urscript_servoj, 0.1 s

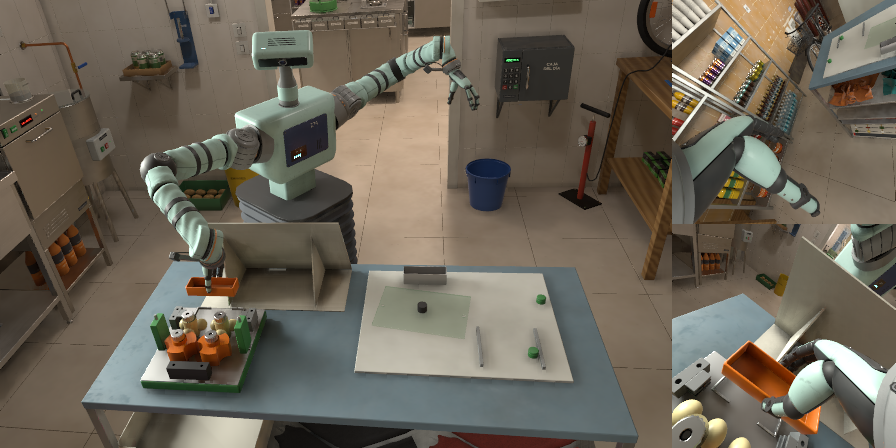R joints 70 101 -87 85 -99 122 8, 296 -543 143, -10 -22 -97, -61 78 -11, 40, tips 12 14 104, 19 66 106, 5 67 106. L joints -30 92 61 111 123 -95 46, 360 471 330, 0 0 -100, -100 0 0, 81, tips 13 10 103, 18 -89 104, 3 -89 105. Torso joints 300. Base. Camera 1388 -1046 1003, -64 56 -53, 69 71 -9
servoj([1.2203, 1.7614, -1.5135, 1.4765, -1.7284, 2.1289, 0.1465]) # right
rq_move(127) # right
set_thumb([0.012, 0.014, 0.104]) # right
set_index([0.019, 0.066, 0.106]) # right
set_middle([0.005, 0.067, 0.106]) # right
servoj([-0.5239, 1.6096, 1.0700, 1.9382, 2.1480, -1.6528, 0.7972]) # left
rq_move(0) # left
set_thumb([0.013, 0.010, 0.103]) # left
set_index([0.018, -0.089, 0.104]) # left
set_middle([0.003, -0.089, 0.105]) # left
set_torso([0.300])
set_base([0.000, 0.000, 0.0000])

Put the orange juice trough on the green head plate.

servoj([1.2059, 1.7569, -1.5144, 1.4776, -1.7149, 2.1043, 0.1571]) # right
rq_move(174) # right
set_thumb([0.014, 0.041, 0.097]) # right
set_index([0.018, 0.051, 0.103]) # right
set_middle([0.005, 0.053, 0.102]) # right
servoj([-0.5240, 1.6089, 1.0717, 1.9389, 2.1488, -1.6547, 0.7981]) # left
set_base([0.000, 0.000, 0.0001])
